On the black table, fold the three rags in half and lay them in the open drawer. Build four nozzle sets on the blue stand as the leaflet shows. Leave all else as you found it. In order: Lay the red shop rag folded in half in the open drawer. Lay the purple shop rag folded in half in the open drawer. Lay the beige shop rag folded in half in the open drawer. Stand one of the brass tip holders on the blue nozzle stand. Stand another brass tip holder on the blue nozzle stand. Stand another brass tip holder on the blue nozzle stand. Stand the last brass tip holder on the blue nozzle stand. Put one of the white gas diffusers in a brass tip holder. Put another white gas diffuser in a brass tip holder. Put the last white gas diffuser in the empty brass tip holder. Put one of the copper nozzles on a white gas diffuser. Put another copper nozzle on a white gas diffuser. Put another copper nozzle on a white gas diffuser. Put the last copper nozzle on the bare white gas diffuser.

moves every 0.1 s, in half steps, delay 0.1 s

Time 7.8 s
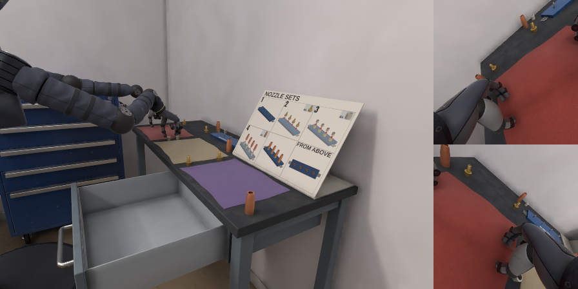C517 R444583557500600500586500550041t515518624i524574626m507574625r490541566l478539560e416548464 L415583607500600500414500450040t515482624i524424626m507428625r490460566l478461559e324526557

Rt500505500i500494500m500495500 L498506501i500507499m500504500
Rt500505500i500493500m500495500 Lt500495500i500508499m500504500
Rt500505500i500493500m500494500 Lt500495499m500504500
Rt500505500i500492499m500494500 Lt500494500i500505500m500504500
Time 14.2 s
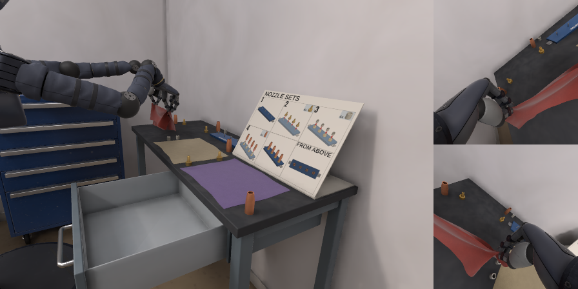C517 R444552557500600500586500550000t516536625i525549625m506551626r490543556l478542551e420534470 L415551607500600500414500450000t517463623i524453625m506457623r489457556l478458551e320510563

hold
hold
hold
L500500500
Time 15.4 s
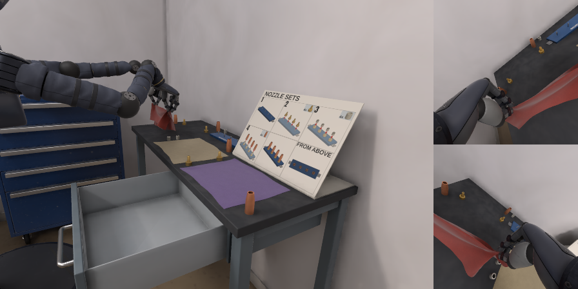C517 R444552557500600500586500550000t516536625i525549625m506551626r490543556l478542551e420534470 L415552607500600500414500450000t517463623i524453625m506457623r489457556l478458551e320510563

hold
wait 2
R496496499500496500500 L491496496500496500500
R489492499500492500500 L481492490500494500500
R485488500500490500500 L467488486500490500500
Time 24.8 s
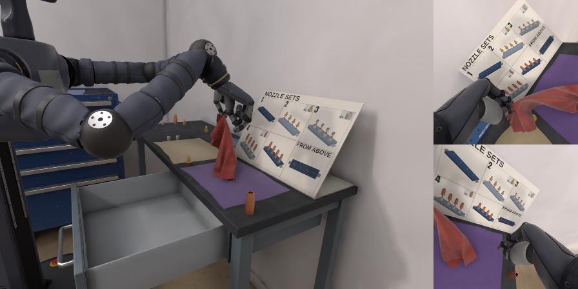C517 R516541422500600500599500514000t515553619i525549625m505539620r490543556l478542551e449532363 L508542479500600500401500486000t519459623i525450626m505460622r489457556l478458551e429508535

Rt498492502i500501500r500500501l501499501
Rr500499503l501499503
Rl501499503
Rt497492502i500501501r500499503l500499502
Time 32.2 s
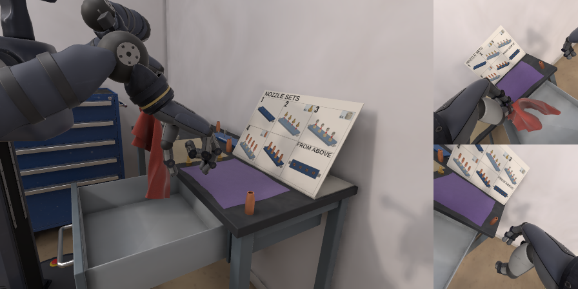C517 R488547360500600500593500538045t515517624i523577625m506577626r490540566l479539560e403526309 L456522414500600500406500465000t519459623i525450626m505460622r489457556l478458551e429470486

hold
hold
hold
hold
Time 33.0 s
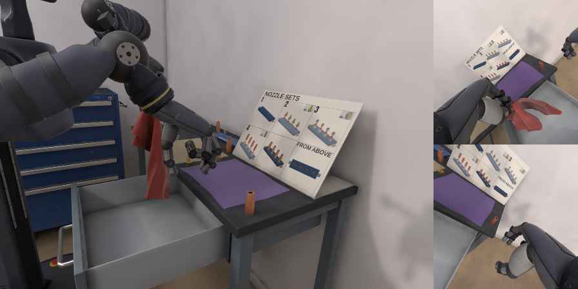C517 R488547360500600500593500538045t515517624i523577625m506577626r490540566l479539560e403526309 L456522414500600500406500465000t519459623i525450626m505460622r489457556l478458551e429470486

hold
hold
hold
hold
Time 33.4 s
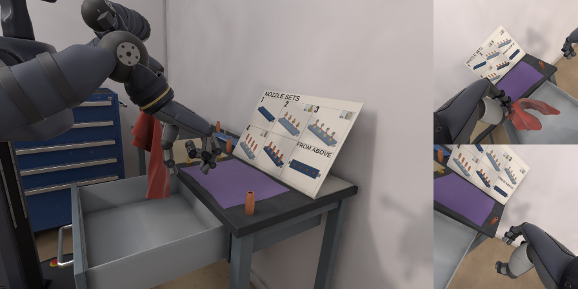C517 R488547360500600500593500538045t515517624i523577625m506577626r490540566l479539560e403526309 L456522414500600500406500465000t519459623i525450626m505460622r489457556l478458551e429470486

hold
hold
hold
hold
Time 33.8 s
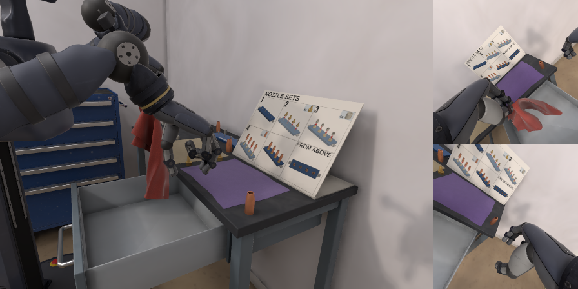C517 R488547360500600500593500538045t515517624i523577625m506577626r490540566l479539560e403526309 L456522414500600500406500465000t519459623i525450626m505460622r489457556l478458551e429470486

hold
hold
hold
hold
hold
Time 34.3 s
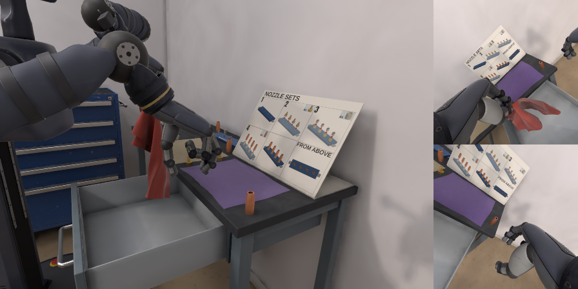C517 R488547360500600500593500538045t515517624i523577625m506577626r490540566l479539560e403526309 L456522414500600500406500465000t519459623i525450626m505460622r489457556l478458551e429470486

hold
hold
hold
hold
hold
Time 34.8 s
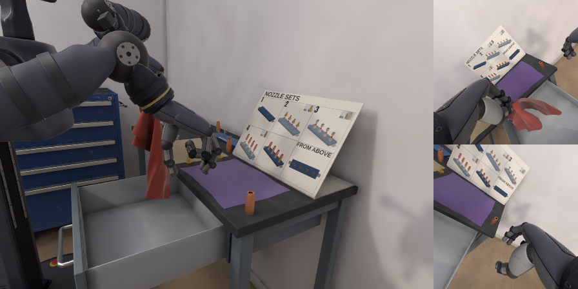C517 R488547360500600500593500538045t515517624i523577625m506577626r490540566l479539560e403526309 L456522414500600500406500465000t519459623i525450626m505460622r489457556l478458551e429470486

hold
hold
hold
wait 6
R503500495 L505506495
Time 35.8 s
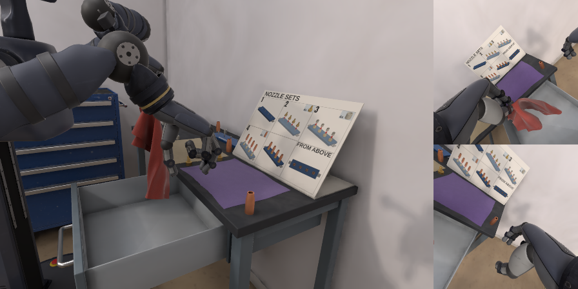C517 R488547360500600500593500538045t515517624i523577625m506577626r490540566l479539560e403526309 L456522414500600500406500465000t519459623i525450626m505460622r489457556l478458551e429470486

R505500488 L512514489498498501500
R510500481500498500500 L518526481499496502500
R513500478 L523534476499496504500
R515500478500498500500 L523538476497496505500e505520472
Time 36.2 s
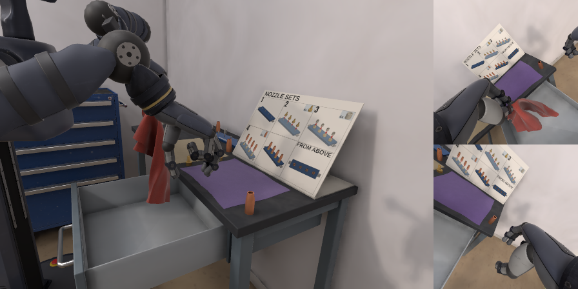C517 R490547356500600500592500539045t515517624i523577625m506577626r490540566l479539560e403526309 L459527410498600500407498464000t519459623i525449626m505460622r489457556l478458551e430474482

R513500480500498500500 L521538478497496505500
R510498483 L518538481497496503500
R509498485500498500500 L517540485497496503500
R507500488 L513540488497496505500
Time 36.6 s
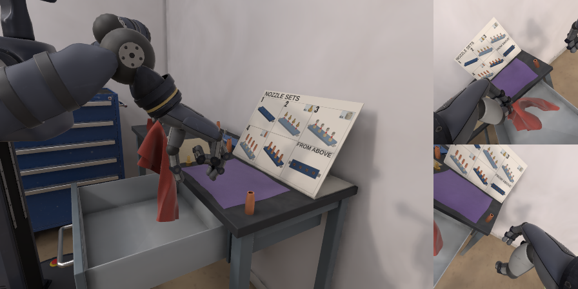C517 R492546352500600500592500540045t515517624i523577625m506577626r490540566l479539560e403526309 L463535405495600497408494461000t519459623i525449626m505460622r489457556l478458551e431479477

R504500493500498500500 L510540491499496504500e510536491
R501500498500498500500 L505542497499496504500e514546496
R500500500500496500500 L500544500497498505500
R500502500 L501544502497498505500
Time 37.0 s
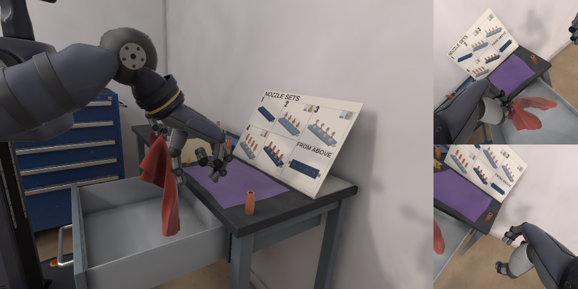C517 R493547351500600500591500542045t515517624i523577625m506577626r490540566l479539560e403527310 L465544404491599496409490459000t519459623i525449626m505460622r489457556l478458551e434487476

R500504500500498500500 L501546502497496503500e511540503
R500506500500498500500 L500548500497496505500e512550505
R500508500 L500548500497498505500e510548506
R501508502500498500500 L502546501497498505500
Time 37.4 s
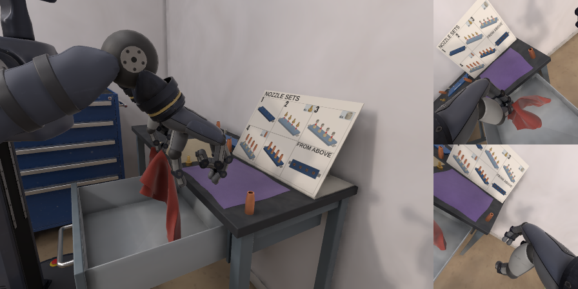C517 R493548351500600500590500543045t515517624i523577625m506577626r490540566l479539560e403527310 L465554404487599494411486457000t519459623i525449626m505460622r489457556l478458551e436496476

R499506502500496500500 L501544502497498505500e506542507
R499506502 L497540505497498505500e506546509
R499506502 L494538508497498505500e505542513
R495504505498498501500 L491536515497498505500e505526517
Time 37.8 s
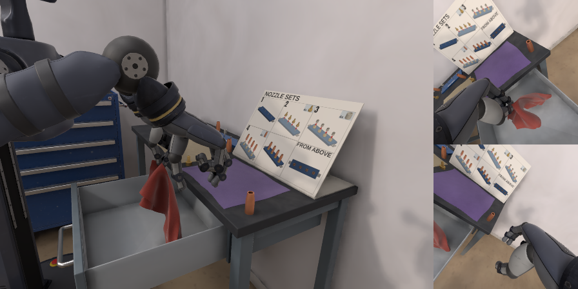C517 R493549351500600500590500544045t515517624i523577625m506577626r490540566l479539560e403527309 L464563405484598492412482456000t519459622i525449626m505460622r489457556l478458551e437505478

R494502508 L489536521497498505500e506522521
R493504512500498500500 L482534527e504532532
R491504515 L481532532499498502500e504546538
R489504515500498500500 L480532536499498504500
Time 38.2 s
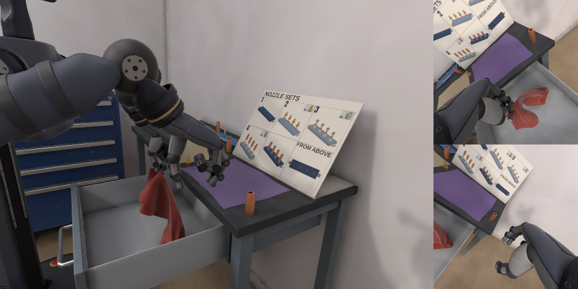C517 R491550354500600500589500546045t515517624i523577625m506577626r490540566l479539560e402527309 L461571410481598490413479456000t519459622i525449626m505460622r489457556l478458551e438512484

R491502515 L478532537497498505500
R491504515500498500500 L478532537497498505500
R489504515500498500500 L480532534499498504500
R489504515500498500500 L481532532499498504500
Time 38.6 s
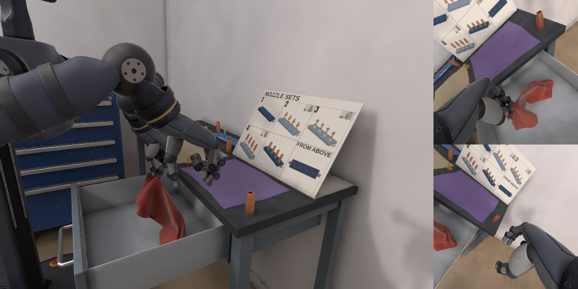C517 R489551357500600500588500547045t515517624i523577625m506577626r490540566l479539560e402527309 L457577418478597488415475454000t519459622i525449626m505460622r489457556l478458551e438518492

R491506515500498500500 L483532529497498505500
R490508517 L483532531497498505500e494532534
R490510519500498500500 L481532532499498504500
R490510517500498500500 L481530530499498504500
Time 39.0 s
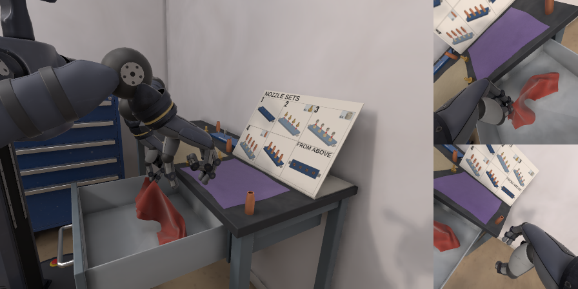C517 R487553360500600500588500548045t515517624i523577625m506577626r490540566l479539560e401527309 L453584424475596486416472454000t519459622i525449626m505460622r489457556l478458551e438524500

R488510518 L483530529497498505500
R488510518500498500500 L483530529497498505500
R488510518 L483530531497498505500
R490510517500498500500 L483532529497498505500
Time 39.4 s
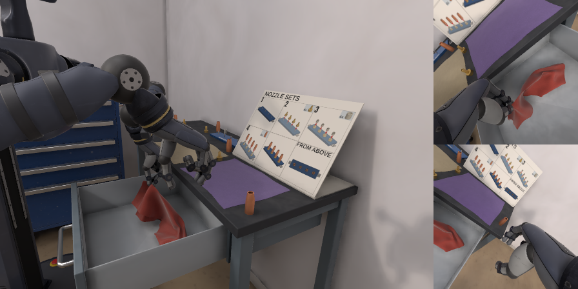C517 R485555364500600500587500549045t515517624i523577625m506577626r490540566l479539560e401528309 L449591431472595484418468453000t519459622i525449626m505460622r489457556l478458551e436528507

R491510515500498500500 L483534529
R491508515 L482534527499500502500e486528526
R491508515 L484534527
R491508515 L486536524
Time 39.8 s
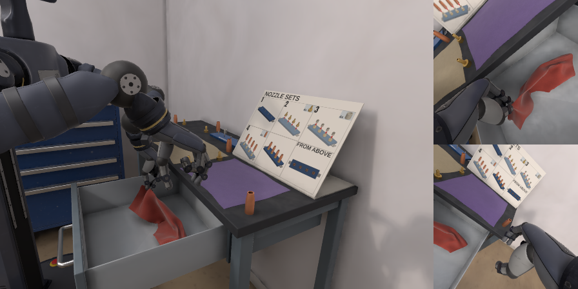C517 R483557367500600500587500550045t515517624i523577625m506577626r490540566l479539560e400528309 L446598437471594483419466453000t519459622i525449626m505460622r489457556l478458551e433533513

R491506513 L486536524
R492506510 L485538522
R494506510 L487536522
R496504509 L490530519
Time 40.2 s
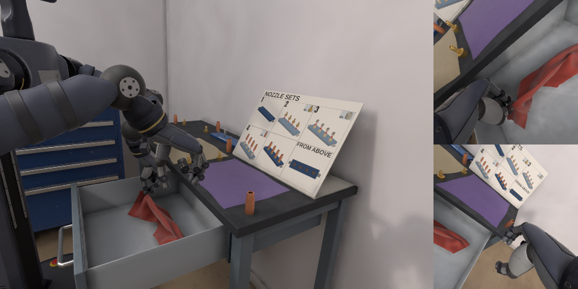C517 R482559369500600500587500550045t515517624i523577625m506577626r490540566l479539560e400529309 L443606441471594483419466453000t519459622i525449626m505460622r489457556l478458551e431537517

R496502507 L491522513
L495512505
hold
L500500500
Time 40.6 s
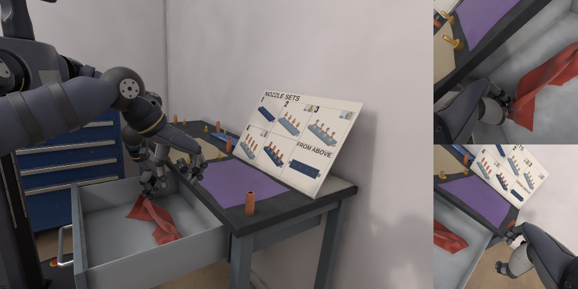C517 R481559370500600500587500550045t515517624i523577625m506577626r490540566l479539560e400529309 L442609443471594483419466453000t519459622i525449626m505460622r489457556l478458551e430539519

hold
R499502502t500504500i500496500m500495499
R493508512t500505500i500495500
R484516525499498502500m500496500
R475526540t501504500i500499500m500498500
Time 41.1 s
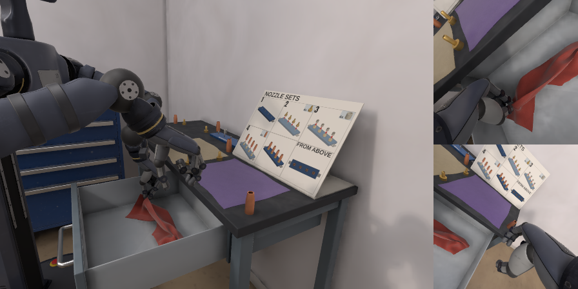C517 R479561374499600499586501551036t515521624i523572625m506572625r490540566l479539560e401530309 L442609443471594483419466453000t519459622i525449626m505460622r489457556l478458551e430539519

R469536549499500504500t500501500i500499500
R470542551497500505500t500503500i500498500m500498500
R475546548497500505500t500499500i500499500m500501500
R484548541497500505500m500501500
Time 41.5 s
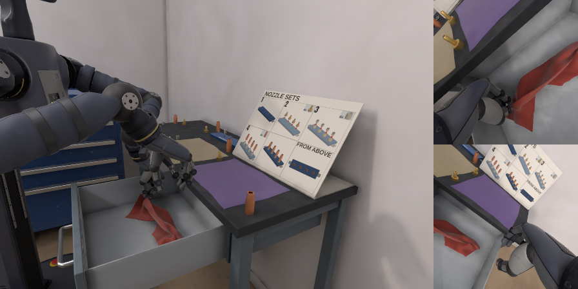C517 R474569383496600498586504550033t515523624i523571625m506571625r490540566l479539560e403537313 L442609443471594483419466453000t519459622i525449626m505460622r489457556l478458551e430539519

R489552536497500505500t500499500m500501500
R494554534497500505500
R500558533497500505500
R506562530495500505500
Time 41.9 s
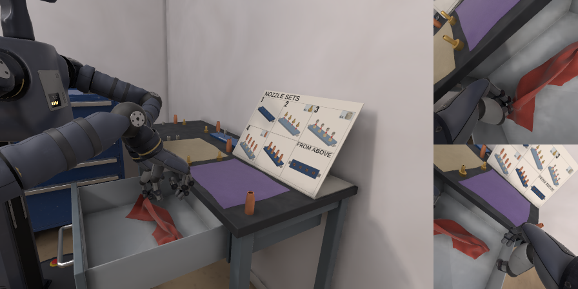C517 R473581391492600496586509550035t515522624i523571625m506572625r490540566l479539560e406545318 L442609443471594483419466453000t519459622i525449626m505460622r489457556l478458551e430539519

R507566527495500505500
R508562523497500505500
R508558514497500505500
R506552509
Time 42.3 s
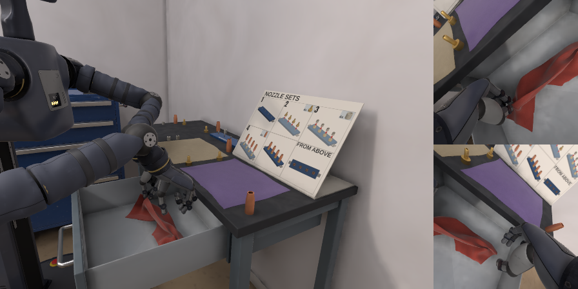C517 R474594395488599493585514550035t515522624i523571625m506572625r490540566l479539560e409553324 L442609443471594483419466453000t519459622i525449626m505460622r489457556l478458551e430539519

R504546507
R503536503
R502524499
hold
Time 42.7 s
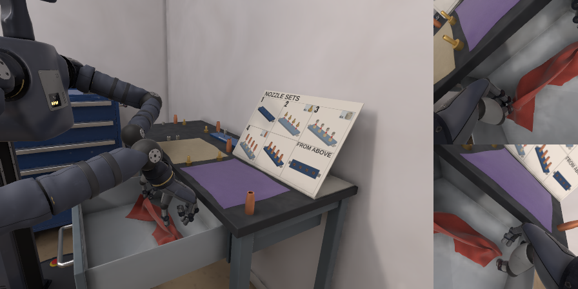C517 R475602396488599493585514550035t515522624i523571625m506572625r490540566l479539560e408556326 L442609443471594483419466453000t519459622i525449626m505460622r489457556l478458551e430539519

R500502500
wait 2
R500500500
R500502500
R500508500
R501516502
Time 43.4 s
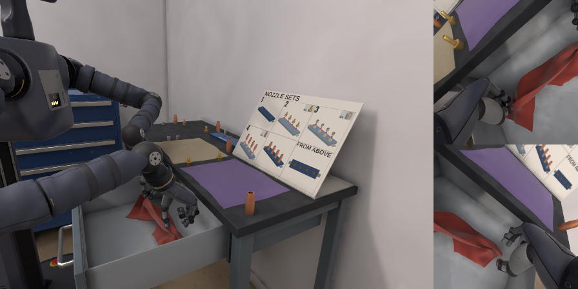C517 R475603396488599493585514550035t515522624i523571625m506572625r490540566l479539560e408556326 L442609443471594483419466453000t519459622i525449626m505460622r489457556l478458551e430539519

R502526501
R502532501
R502536501
R502536501
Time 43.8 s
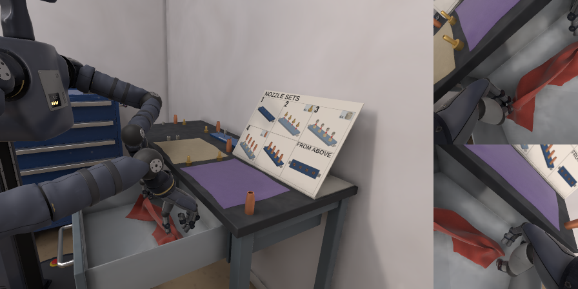C517 R476609396488599493585514550035t515522624i523571625m506572625r490540566l479539560e407559328 L442609443471594483419466453000t519459622i525449626m505460622r489457556l478458551e430539519

R502536501
R502536501
R501530502
R501520502
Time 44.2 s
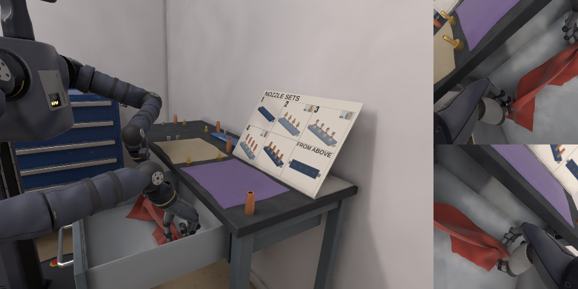C517 R476617396488599493585514550035t515522624i523571625m506572625r490540566l479539560e406561330 L442609443471594483419466453000t519459622i525449626m505460622r489457556l478458551e430539519

R500510500
hold
hold
hold
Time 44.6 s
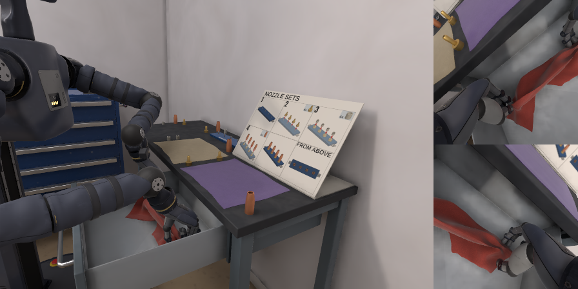C517 R476619396488599493585514550035t515522624i523571625m506572625r490540566l479539560e406562330 L442609443471594483419466453000t519459622i525449626m505460622r489457556l478458551e430539519

Rt500505500i500495500m500495500
hold
Rm500495500
Rt500504500i500495500m500495500
Rt500504500i500495500m500495500
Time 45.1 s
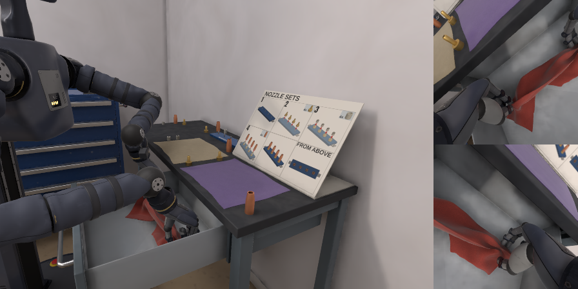C517 R476619396488599493585514550024t515527624i523566625m506566625r490540566l479539560e406562330 L442609443471594483419466453000t519459622i525449626m505460622r489457556l478458551e430539519

Ri500495500m500495500
Rt500504500i500495500m500495500
Rt500504500i500495500m500495500
Rt500504500i500495500m500495500
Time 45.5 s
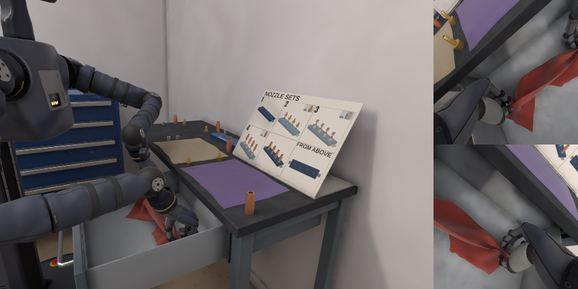C517 R476619396488599493585514550013t515531624i523560625m506560625r490540566l479539560e406562330 L442609443471594483419466453000t519459622i525449626m505460622r489457556l478458551e430539519

Rt500504500i500495500m500495500
Rt500504500i500495500m500495500
Rt500504500i500494500m500495500
Rt500504500i500494500m500495500
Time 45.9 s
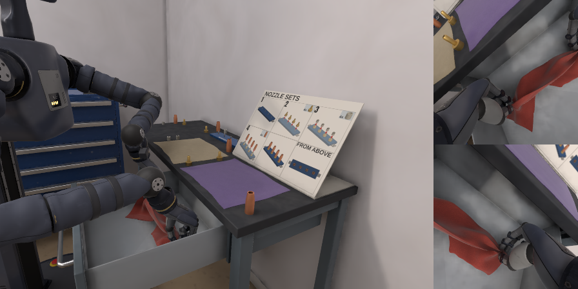C517 R476618396488599493585514550003t515536624i524554626m506554626r490540566l479539560e406562330 L442609443471594483419466453000t519459622i525449626m505460622r489457556l478458551e430539519

Rt500505500i500494499m500494500
Rt500505500i500495499m500494500
Rt500506500
Rt500507499m499497498
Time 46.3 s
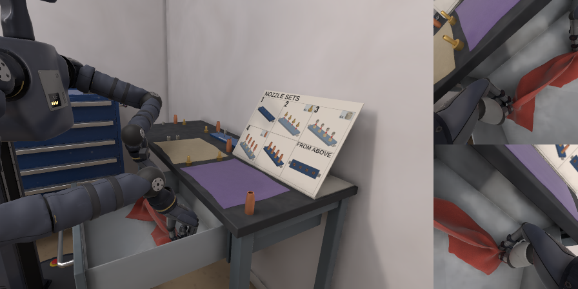C517 R476618396488599493585514550000t515536626i524549625m507550627r490540566l479539560e406562330 L442609443471594483419466453000t519459622i525449626m505460622r489457556l478458551e430539519

Rt500511497i498496499m499494497l500500499
Rt501517494i497493497m499491495r500500497l500500498
Rt502520493i497491497m499490495l501500497
Rr500500497
Rr500500497l501501497
